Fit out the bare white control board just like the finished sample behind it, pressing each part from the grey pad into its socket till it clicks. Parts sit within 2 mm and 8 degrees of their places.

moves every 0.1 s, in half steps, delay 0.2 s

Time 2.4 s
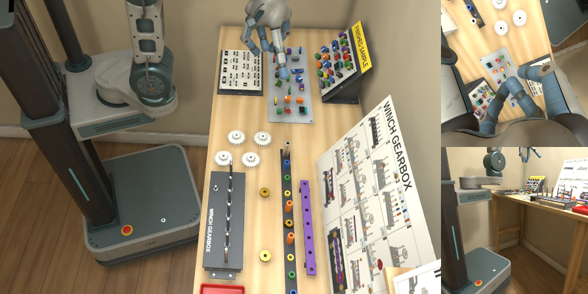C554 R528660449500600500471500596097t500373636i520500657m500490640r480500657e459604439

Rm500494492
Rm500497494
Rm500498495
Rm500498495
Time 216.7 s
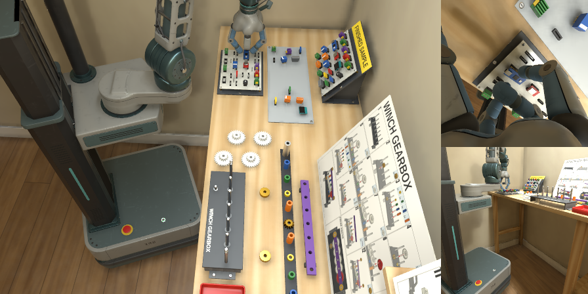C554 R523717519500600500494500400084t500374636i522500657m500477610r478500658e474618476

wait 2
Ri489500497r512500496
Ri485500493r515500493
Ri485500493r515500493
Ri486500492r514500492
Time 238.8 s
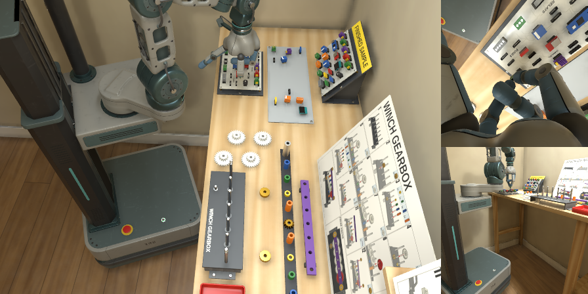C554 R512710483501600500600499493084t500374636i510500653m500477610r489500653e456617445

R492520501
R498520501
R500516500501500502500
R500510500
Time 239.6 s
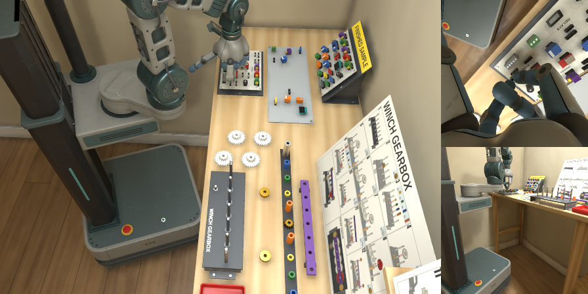C554 R507715483500600500600500493084t500374636i510500653m500477610r489500653e456617445

R503502501
hold
hold
hold
hold
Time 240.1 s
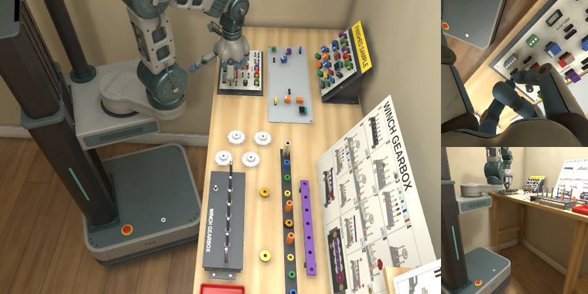C554 R508715484500600500600500493084t500374636i510500653m500477610r489500653e457617445

R500500500500498500500
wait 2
R498504501
R498508501
R500512500
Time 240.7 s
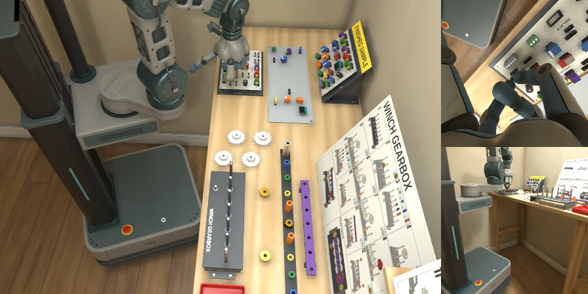C554 R508715484500600500600500494084t500374636i510500653m500477610r489500653e457617446

R500514500
R499516498
R500518500
R500518500
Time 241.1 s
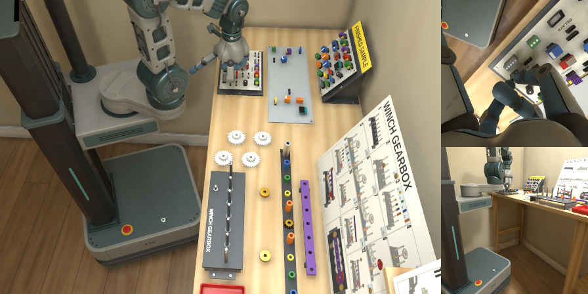C554 R508717484500600500600500494084t500374636i509500652m500477610r488500653e457616446

hold
R500512500
hold
R500506500
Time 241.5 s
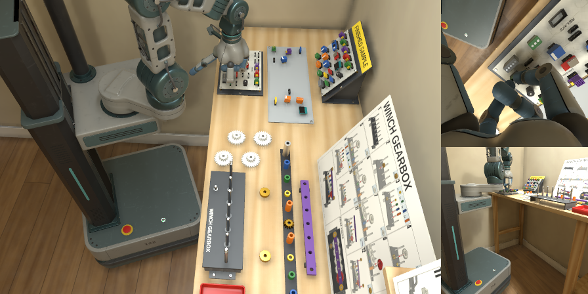C554 R508718484500600500600500494084t500374636i510500652m500477610r489500653e458616446

R500500500
hold
R500500500
hold
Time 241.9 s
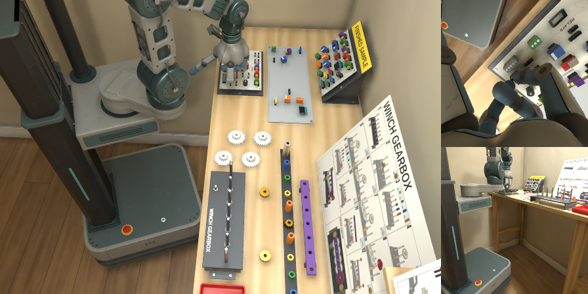C554 R508718484500600500600500494084t500374636i510500653m500477610r489500653e458617446

hold
Ri507500500r493500500
hold
Ri507500500r493500500
Ri510500502r491500501
Ri506500504r495500503
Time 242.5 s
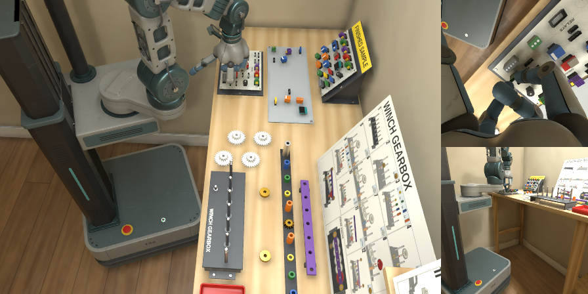C554 R508718484500600500600500494084t500374636i516500652m500477610r483500653e458617446

Ri502500503r499500503
Ri498500502r503500502
Ri499500502r502500502
Rr500500502
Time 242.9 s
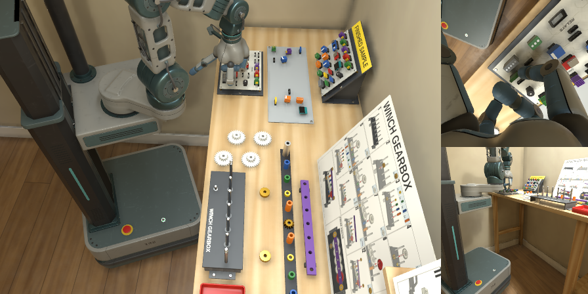C554 R508718484500600500600500494084t500374636i520500656m500477610r480500655e458617446

hold
hold
R500490500
R500480500
R501474497
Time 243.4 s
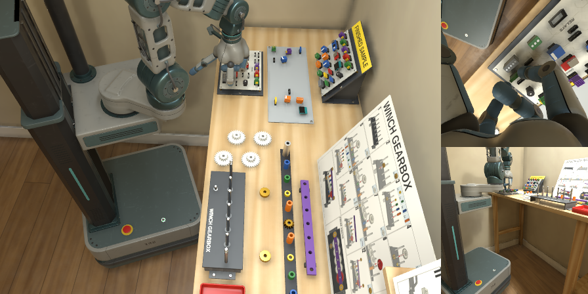C554 R508717484500600500600500494084t500374636i520500657m500477610r480500657e457617446

R507474495
R525484487
R546494476500502500500
R570500464
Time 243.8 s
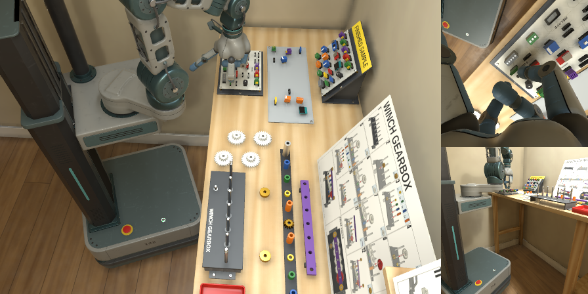C554 R510712482500600500600500494084t500374636i520500657m500477610r480500657e456617445

R585500454
R592500451
R594500450
R586500456499502498500
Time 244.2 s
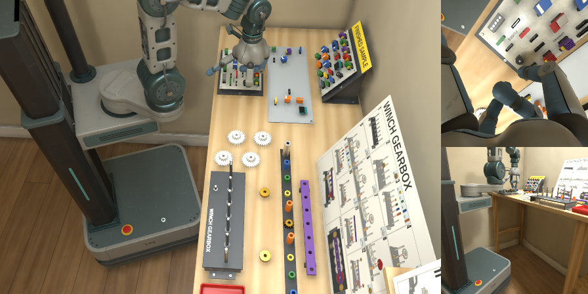C554 R527712473499600500600501493084t500374636i520500657m500477610r480500657e467617448

R573502461
R549504473
R528506484
hold
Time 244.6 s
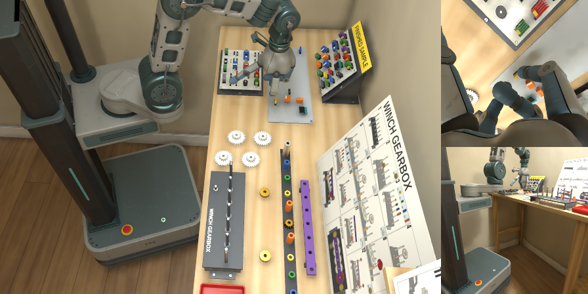C554 R543713465499600500600501492084t500374636i520500657m500477610r480500657e478620449

hold
R501500502
hold
R500502500
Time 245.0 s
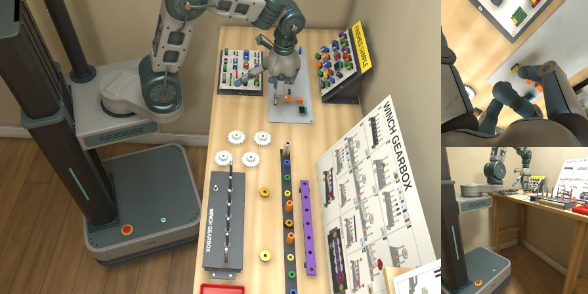C554 R544713464500600500600500492084t500374636i520500657m500477610r480500657e479620449

R500510500
R500520500500498500500
R501528502
R500532500
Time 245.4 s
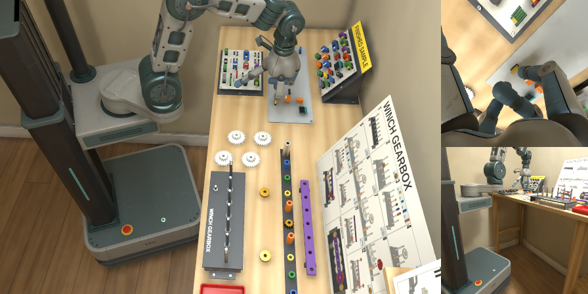C554 R544715464500600500600500493084t500374636i520500657m500477610r480500657e480621450

R500526500
R500518500
R500508500
hold
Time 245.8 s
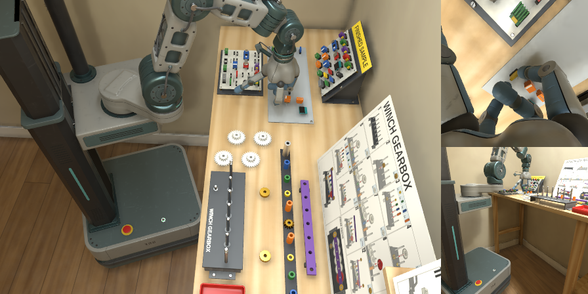C554 R544721464500600500600500493084t500374636i520500657m500477610r480500657e482622450

hold
Ri493500500r507500500
Ri485500493r515500493
Ri485500493r515500493
Ri485500492r515500492
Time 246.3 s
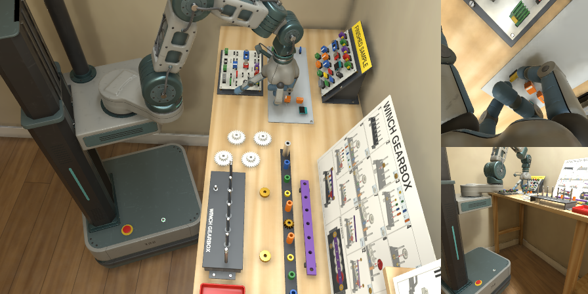C554 R544721464500600500600500493084t500374636i516500657m500477610r484500657e482622450

Ri486500491r514500491
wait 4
R500498500
R500496500
R500492500
R500488500
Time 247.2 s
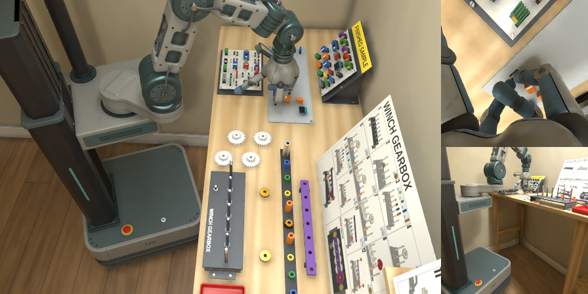C554 R544721464500600500600500493084t500374636i510500654m500477610r490500654e482621450

R500484500
R500478500
R498472501
R495468504e484496492
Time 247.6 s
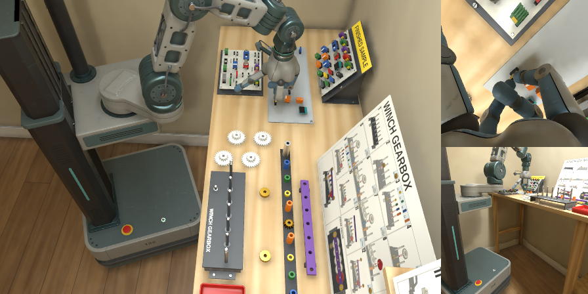C554 R544717464500600500600500493084t500374636i510500654m500477610r490500654e481621450

R484468513
R471474523
R453482539
R438490550
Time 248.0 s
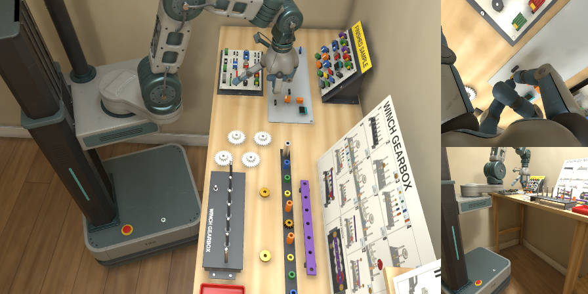C554 R541711467500600500600500493084t500374636i510500654m500477610r490500654e476619449

R428494556
R423498560
R422500563
R425500559
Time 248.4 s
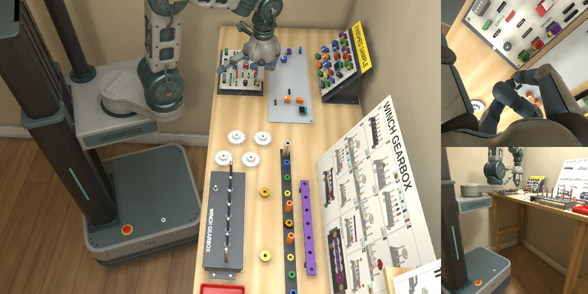C554 R526709479501600500600499493084t500374636i510500654m500477610r490500654e465617450

R433500552
R445502545
R461506531
R475508519
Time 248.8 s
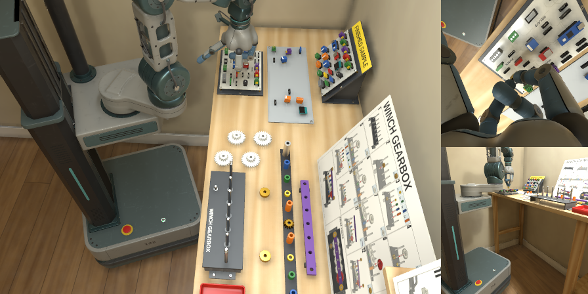C554 R511709490501600500600499493084t500374636i510500654m500477610r490500654e459617449

R489514509
R497520503
R500522500
R502518499
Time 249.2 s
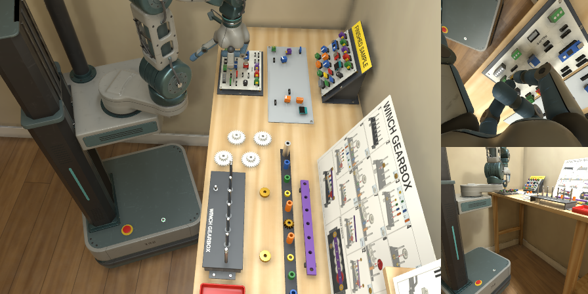C554 R508712493500600500600500493084t500374636i510500654m500477610r490500654e459617450

hold
R500502500
hold
hold
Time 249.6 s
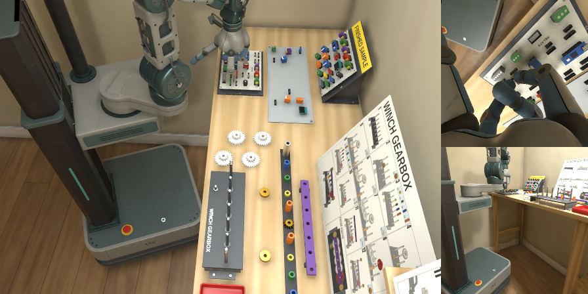C554 R508715493500600500600500493084t500374636i510500654m500477610r490500654e460617451

R502502499
R501504497
hold
R500500500
hold
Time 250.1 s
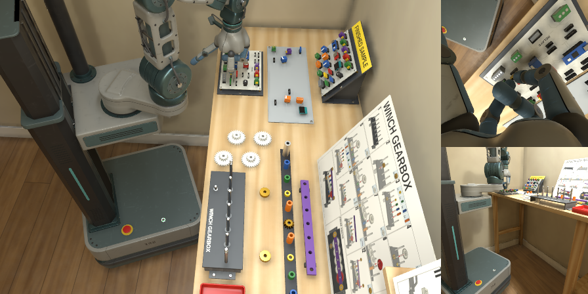C554 R508715493500600500600500493084t500374636i510500654m500477610r490500654e460617451

hold
R500504500
R500506500
R500510500
R500514500
R500516500
